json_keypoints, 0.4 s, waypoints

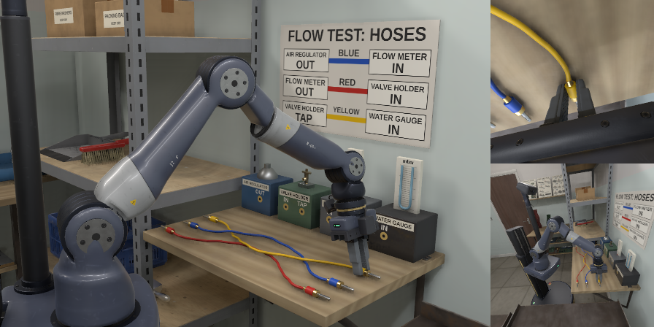R 621 18 875, 11 -23 -97, 90 44 0, 15. Base. Camera 82 -961 1345, 26 94 -21, 96 -27 1
{"arm": {"points": [607.4, 45.8, 990.5, 605.6, 10.3, 874.6, 636.8, 25.7, 874.6]}, "base": [0.0, 0.0, 0.000]}

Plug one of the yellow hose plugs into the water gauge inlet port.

{"arm": {"points": [609.0, 46.7, 1010.3, 615.8, 14.8, 894.4, 633.2, 25.5, 894.3]}, "base": [-0.1, -0.1, 0.000]}
